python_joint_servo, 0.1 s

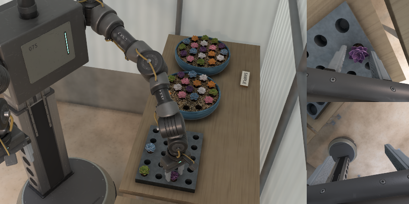R joints -28 142 36 97 -78 43 131, 482 -411 484, 0 0 -100, 0 -100 0, 110. L joints 81 -3 -122 39 -62 17 122, 639 114 56, 0 0 -100, -30 -96 0, 48. Torso joints 820. Base. Camera 1128 -640 1289, -45 57 -69, 77 64 2
right.servo_j([-0.497, 2.477, 0.629, 1.701, -1.358, 0.744, 2.294])
right.gripper.move(0.110)
left.servo_j([1.415, -0.053, -2.121, 0.680, -1.089, 0.304, 2.123])
left.gripper.move(0.048)
torso.move(0.820)
base.move(0.000, 0.000, 0.000)

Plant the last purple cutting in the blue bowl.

left.servo_j([1.407, -0.062, -2.129, 0.658, -1.085, 0.313, 2.115])
left.gripper.move(0.045)
